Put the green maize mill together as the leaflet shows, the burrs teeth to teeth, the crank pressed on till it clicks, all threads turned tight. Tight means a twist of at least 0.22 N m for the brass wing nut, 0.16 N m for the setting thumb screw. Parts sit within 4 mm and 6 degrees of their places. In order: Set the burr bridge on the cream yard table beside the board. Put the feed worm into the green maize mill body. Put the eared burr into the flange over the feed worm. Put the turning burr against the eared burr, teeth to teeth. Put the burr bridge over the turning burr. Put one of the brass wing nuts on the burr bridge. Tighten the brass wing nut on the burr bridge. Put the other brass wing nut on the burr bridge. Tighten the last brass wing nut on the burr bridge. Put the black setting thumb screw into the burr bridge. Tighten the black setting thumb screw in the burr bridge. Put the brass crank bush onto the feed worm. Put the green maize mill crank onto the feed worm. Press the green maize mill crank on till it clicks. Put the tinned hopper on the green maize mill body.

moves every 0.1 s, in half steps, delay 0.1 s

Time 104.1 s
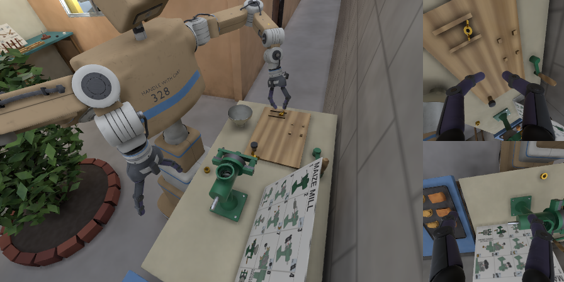C546 R449614319500600500558500581126t500426646i500574647e397537307 L561657446513592463565464433032t500524646i500476647e538572521

L527522548529474516500
L525528546529474516500
L524536543529474516500
L517536531525478515500
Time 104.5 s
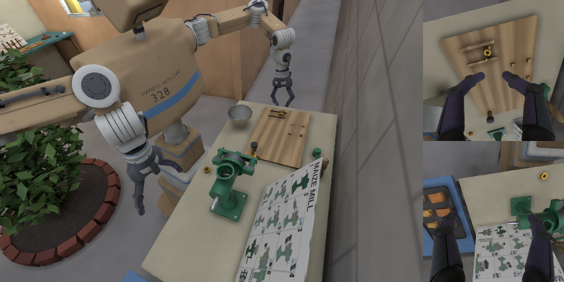C546 R449614319500600500558500581126t500426646i500574647e397537307 L567662457507599484580485442032t500524646i500476647e542571513

L510530517520484509500
L502522507513490505500
L498520501
L498514501
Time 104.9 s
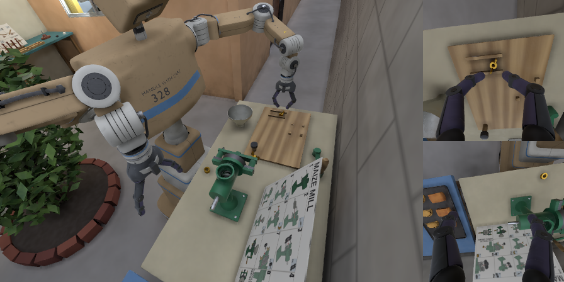C546 R449614319500600500558500581126t500426646i500574647e397537307 L570669462499600499587501452032t500524646i500476647e545573503

L498508501
hold
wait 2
L498496499
hold
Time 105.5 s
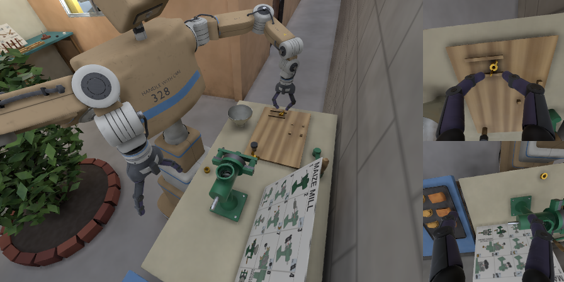C546 R449614319500600500558500581126t500426646i500574647e397537307 L570671462499600499587500452032t500524646i500476647e545574502

L497496497
hold
L498496499
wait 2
L498528501501502498500
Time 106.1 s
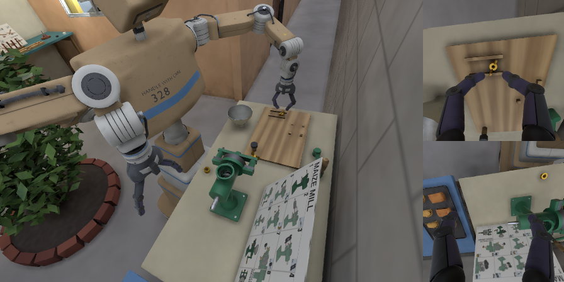C546 R449614319500600500558500581126t500426646i500574647e397537307 L570671462499600499587500451032t500524646i500476647e545574502

L498554501501506498500
L497554503
L498538501
L498516501
